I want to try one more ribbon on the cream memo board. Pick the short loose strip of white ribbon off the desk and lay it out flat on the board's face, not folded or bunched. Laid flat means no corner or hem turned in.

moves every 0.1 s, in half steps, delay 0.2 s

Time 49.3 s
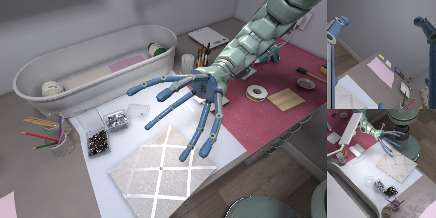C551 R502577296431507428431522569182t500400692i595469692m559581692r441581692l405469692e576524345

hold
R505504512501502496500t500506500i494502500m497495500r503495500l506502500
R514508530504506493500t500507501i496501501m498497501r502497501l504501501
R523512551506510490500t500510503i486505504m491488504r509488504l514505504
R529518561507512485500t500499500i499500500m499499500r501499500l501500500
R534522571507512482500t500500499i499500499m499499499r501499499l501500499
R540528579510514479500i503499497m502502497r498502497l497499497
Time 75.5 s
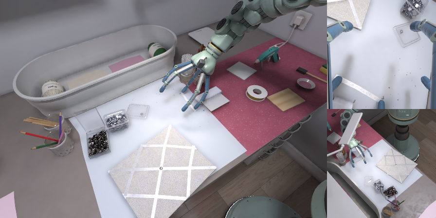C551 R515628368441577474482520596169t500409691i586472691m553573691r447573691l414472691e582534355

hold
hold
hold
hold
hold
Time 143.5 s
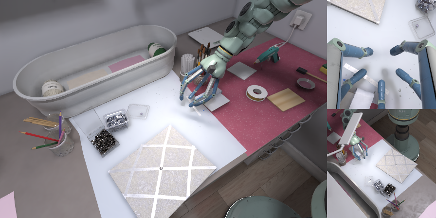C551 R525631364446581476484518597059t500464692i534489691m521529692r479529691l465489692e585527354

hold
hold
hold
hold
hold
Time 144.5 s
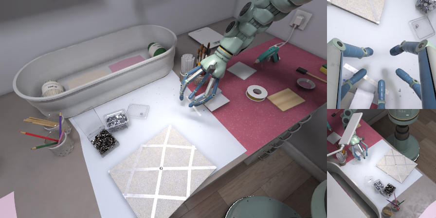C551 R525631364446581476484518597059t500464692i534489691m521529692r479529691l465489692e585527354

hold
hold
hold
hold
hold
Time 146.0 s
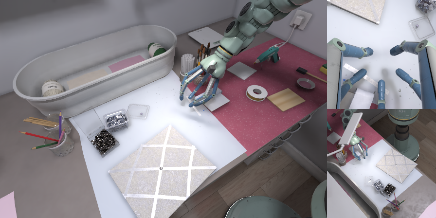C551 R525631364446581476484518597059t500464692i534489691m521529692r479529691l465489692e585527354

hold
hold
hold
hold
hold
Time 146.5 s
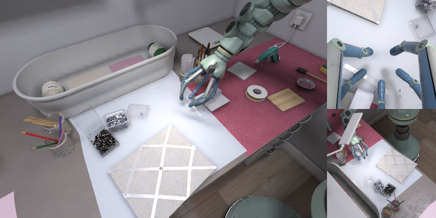C551 R525631364446581476484518597059t500464692i534489691m521529692r479529691l465489692e585527354

hold
hold
hold
hold
hold
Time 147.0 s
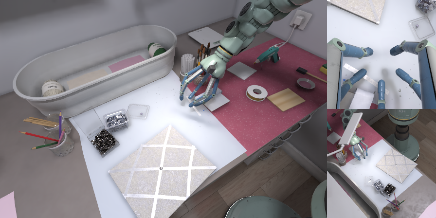C551 R525631364446581476484518597059t500464692i534489691m521529692r479529691l465489692e585527354

hold
hold
hold
hold
hold
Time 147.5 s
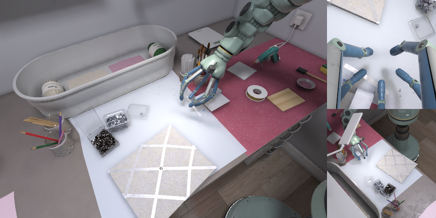C551 R525631364446581476484518597059t500464692i534489691m521529692r479529691l465489692e585527354

hold
hold
hold
hold
hold
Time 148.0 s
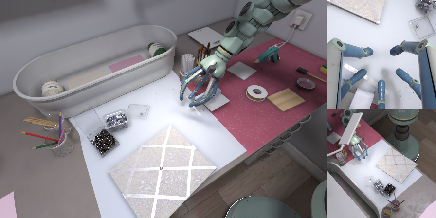C551 R525631364446581476484518597059t500464692i534489691m521529692r479529691l465489692e585527354

hold
hold
hold
hold
hold
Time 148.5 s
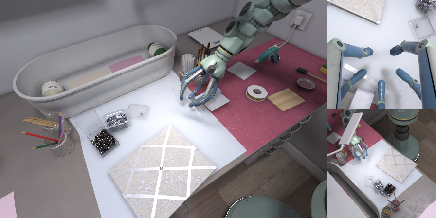C551 R525631364446581476484518597059t500464692i534489691m521529692r479529691l465489692e585527354

hold
hold
hold
hold
hold
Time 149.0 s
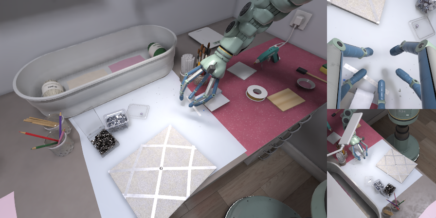C551 R525631364446581476484518597059t500464692i534489691m521529692r479529691l465489692e585527354

hold
hold
hold
hold
hold
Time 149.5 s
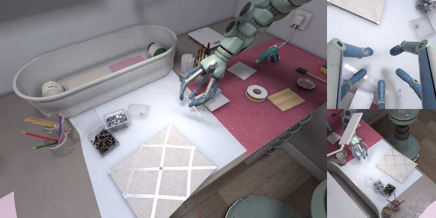C551 R525631364446581476484518597059t500464692i534489691m521529692r479529691l465489692e585527354

hold
hold
hold
hold
hold
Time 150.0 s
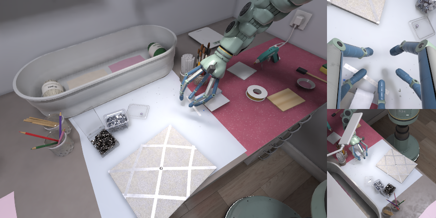C551 R525631364446581476484518597059t500464692i534489691m521529692r479529691l465489692e585527354

hold
hold
hold
hold
hold
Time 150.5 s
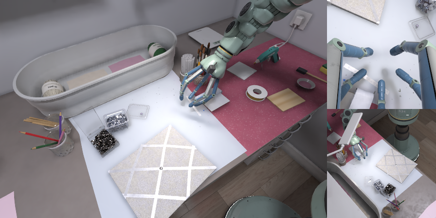C551 R525631364446581476484518597059t500464692i534489691m521529692r479529691l465489692e585527354

hold
hold
hold
hold
hold
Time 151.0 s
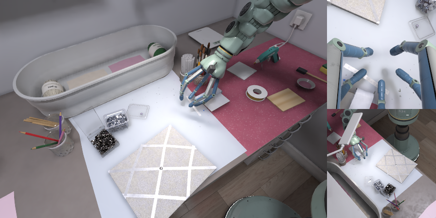C551 R525631364446581476484518597059t500464692i534489691m521529692r479529691l465489692e585527354

hold
hold
R496506505501502496500t500495500i504499500m503504500r497504500l496499500
R494512510502506494500t500491500i508497500m505507500r495507500l493498500
R491516513504508493500
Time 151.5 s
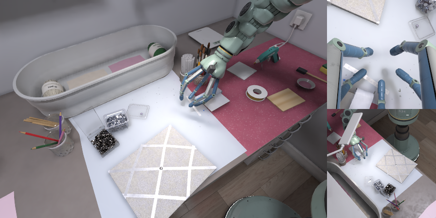C551 R525632365447581476484518597061t500463692i535489691m521529692r478530691l464488692e584528354

R494516513504506493500
R495516509502504494500
R497516503
R500514500501502498500
R500510500
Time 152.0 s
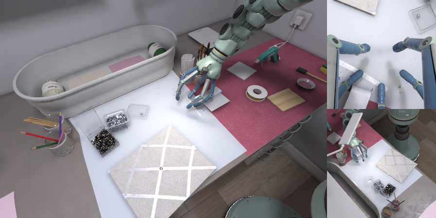C551 R524636368450584480489517598076t500455692i542486691m526535692r474536691l458486692e581531353

R500508500
R500506500
R501504496
R501502490500498500500
R500502482500496500500l498499500
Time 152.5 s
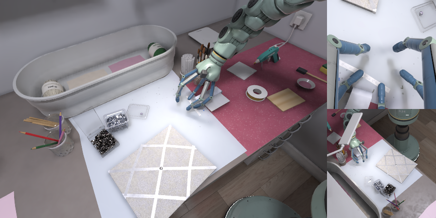C551 R524638367450585481490516598076t500455692i542486691m526535692r474536691l459487691e581532353

R501502474500496500500
R507502470499494502500l497499500e510490498
R514502468497494503500r499501501e516492500
R520500464496494505500l496499501
R521500460496494505500
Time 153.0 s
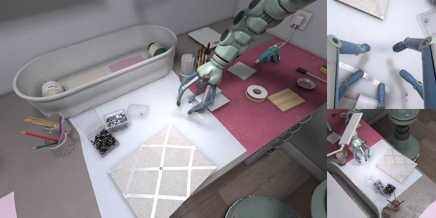C551 R525638361450584479486516598075t500455692i542486691m526535692r475535691l460487691e582529352

R523500457494492508500
R526500454494492510500l496499501
R528502455492494512500r499502501
R530502455490494512500r499502500
R530500455491492513500l495498500
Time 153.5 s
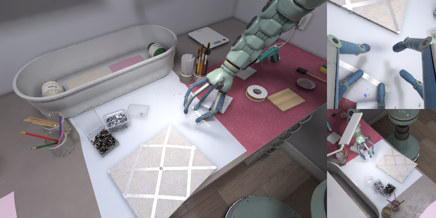C551 R532637349445580474479518596075t500455692i542486691m526535692r474535692l459487691e588527352

R532500456491494513500
R533502458491494511500l495498500
R534502460491494511500
R532502459492494509500
R532502456494494508500
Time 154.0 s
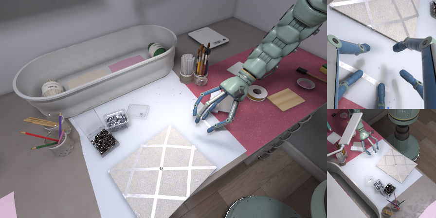C551 R540636338439571466472521594076t500455692i542486691m526535692r474536691l458486691e598530352

R530502455495494506500l495498501
R529502456496494505500
R525502461
R521502463497496500500r498502501l494498502
R519502466497494500500
